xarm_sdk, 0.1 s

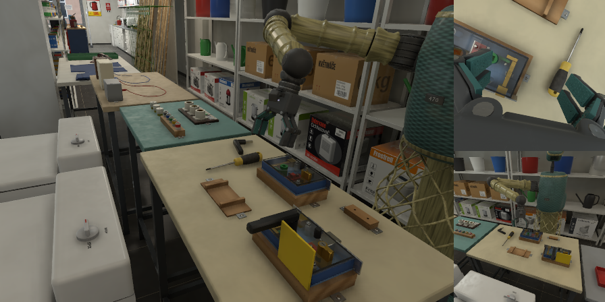R 739 -108 115, 34 7 -94, 18 -98 -1, 112. Camera 1216 625 452, -38 -83 -40, -91 41 2
arm.set_servo_cartesian([738.7, -107.6, 115.3, -179.4, -20.1, 10.4])
arm.set_gripper_position(848)

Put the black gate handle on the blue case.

arm.set_servo_cartesian([742.5, -133.2, 115.4, -179.6, -23.8, 29.2])
